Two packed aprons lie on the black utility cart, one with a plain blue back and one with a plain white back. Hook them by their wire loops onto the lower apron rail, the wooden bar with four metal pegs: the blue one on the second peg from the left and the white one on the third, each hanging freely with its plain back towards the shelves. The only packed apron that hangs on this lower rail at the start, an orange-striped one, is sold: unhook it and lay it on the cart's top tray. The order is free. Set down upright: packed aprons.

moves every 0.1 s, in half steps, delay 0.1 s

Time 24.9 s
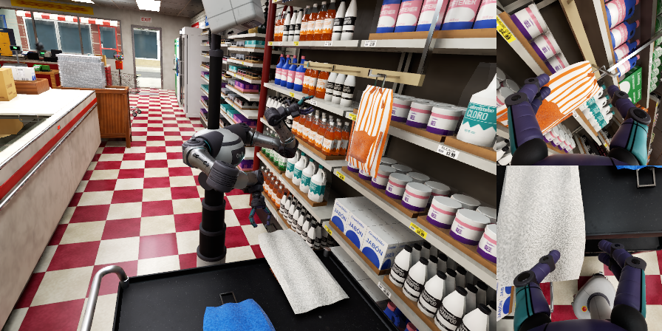C522 R523642462521578441405500467039t500474596i508525597m492525597e483589450 L575546544594466506475420445060t500536596i508465597m492465597e557602570

R459482404504504502500 L535546442496532515500
R449486406503504500500 L532548442499532516500e501520514
R439488410503502500500 L529550442499534516500e508504531
R433492418501502502500 L527554443498534514500e507500537
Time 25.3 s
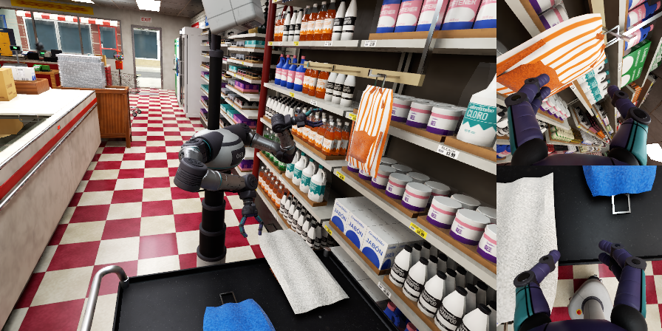C522 R511639442519580443405500470039t500474596i508525597m492525597e458588444 L582557531596477483472416454060t500536596i508465597m492465597e557607573

R426496423 L523556443498532514500e507498537
R423498425 L521558445499532516500e507496537
R418498429 L518560447499532516500e505500534
R414500434 L513560451499534516500e502502530
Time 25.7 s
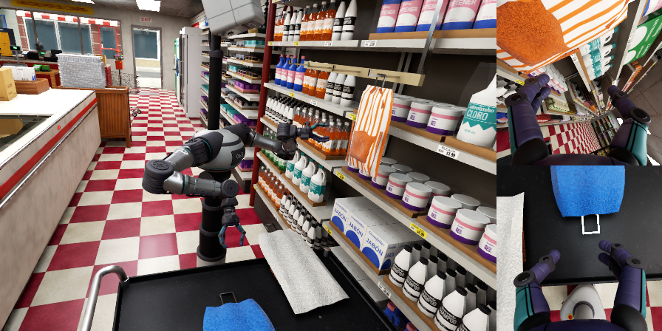C522 R496639428518580443405500470040t500474596i508525597m492525597e434594448 L586569520592486463471413461060t500536596i508465597m492465597e558606580

R411502439 L509562454499534516500e498514521
R409502443 L505564456499532516500
R406502450e434522556 L501566457499532516500
R401502456e443514557 L498568460498532514500
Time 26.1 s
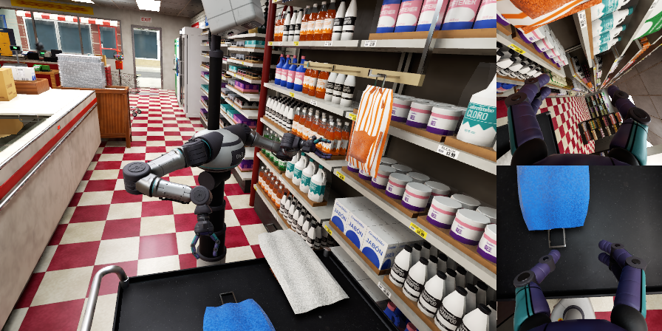C522 R476639416518580443405500470040t500474596i508525597m492525597e417601460 L587583509581496441473409468060t500536596i508465597m492465597e557611584

R398502463e448510558 L496568464498532514500
R398504468 L492566466499534516500
R395506475 L488564469497534517500
R394506481 L484564475497532517500
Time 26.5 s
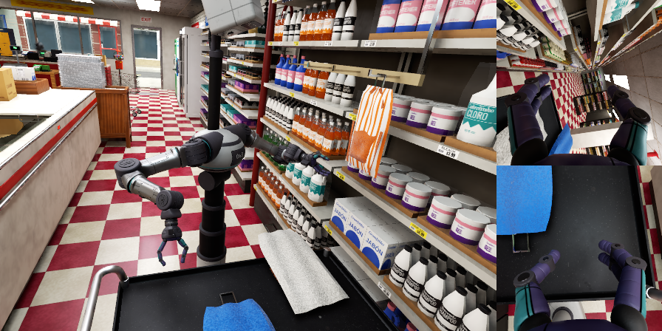C522 R454640409518580443405500470040t500474596i508525597m492525597e407602472 L585598501564503423477406477060t500536596i508465597m492465597e555616586

R394504481 L479564481498532514500
R394504481 L475564483498532514500
R394506484 L474564484499534516500
R395506482 L472562488499534516500
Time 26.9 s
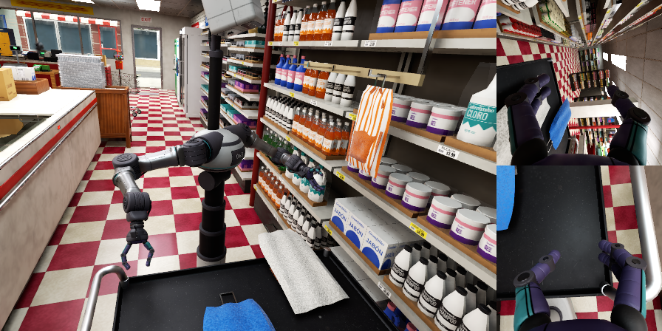C522 R430642405518580443405500470040t500474596i508525597m492525597e402601481 L579613497542508410483403483060t500536596i508465597m492465597e553619590

R401506483 L468560494498532514500
R412504485 L465558496498532514500
R436504490 L463554500499534516500
R461502494 L462550503499534516500
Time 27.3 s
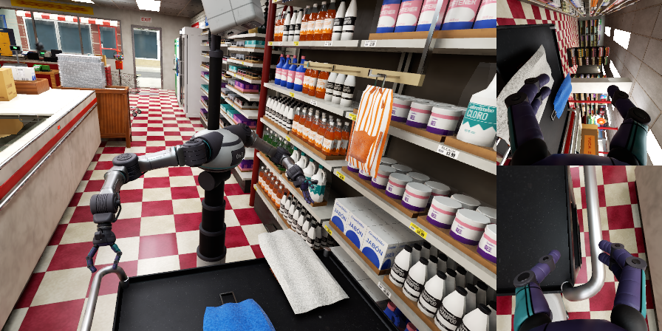C522 R411643402518580443405500470040t500474596i508525597m492525597e402603482 L570627496515511402491401488060t500536596i508465597m492465597e553618593

R480500497 L460550507498532514500
R494500499 L457550509498532514500
L457556512499532516500
L458564511498532514500
